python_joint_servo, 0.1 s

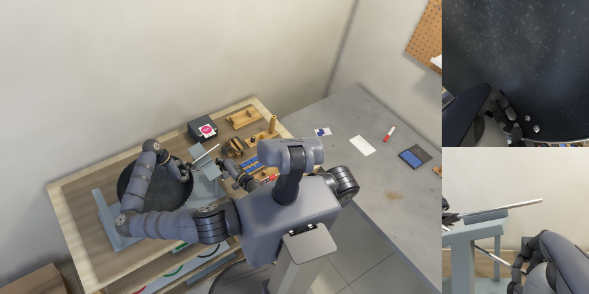R joints 6 14 -50 107 -42 -32 93, 485 76 108, 48 64 -60, 83 -12 54, 0, tips 17 41 105, 19 56 107, 7 45 63, -11 43 56, -22 42 51. L joints 44 52 -43 98 103 -98 164, 459 195 182, 11 -87 -48, 69 -28 67, 4, tips 18 -33 106, 18 -60 107, 7 -44 74, -10 -40 66, -22 -39 60. Torso joints 729. Base. Camera -417 386 1478, 58 -22 -78, -33 -94 2
right.servo_j([0.104, 0.246, -0.874, 1.859, -0.741, -0.550, 1.624])
right.gripper.move(0.000)
right.move_thumb(0.017, 0.041, 0.105)
right.move_index(0.019, 0.056, 0.107)
right.move_middle(0.007, 0.045, 0.063)
right.move_ring(-0.011, 0.043, 0.056)
right.move_little(-0.022, 0.042, 0.051)
left.servo_j([0.771, 0.902, -0.749, 1.703, 1.803, -1.717, 2.856])
left.gripper.move(0.004)
left.move_thumb(0.018, -0.033, 0.106)
left.move_index(0.018, -0.060, 0.107)
left.move_middle(0.007, -0.044, 0.074)
left.move_ring(-0.010, -0.040, 0.066)
left.move_little(-0.022, -0.039, 0.060)
torso.move(0.729)
base.move(0.000, 0.000, 0.000)

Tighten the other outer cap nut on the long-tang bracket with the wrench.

right.servo_j([0.090, 0.235, -0.864, 1.854, -0.770, -0.541, 1.633])
right.move_thumb(0.021, 0.064, 0.089)
right.move_index(0.028, 0.026, 0.074)
right.move_ring(-0.010, 0.043, 0.056)
left.servo_j([0.772, 0.901, -0.751, 1.704, 1.802, -1.717, 2.858])
left.move_thumb(0.018, -0.033, 0.107)
left.move_index(0.019, -0.059, 0.107)
left.move_middle(0.006, -0.044, 0.074)
left.move_ring(-0.010, -0.040, 0.065)
left.move_little(-0.021, -0.039, 0.060)
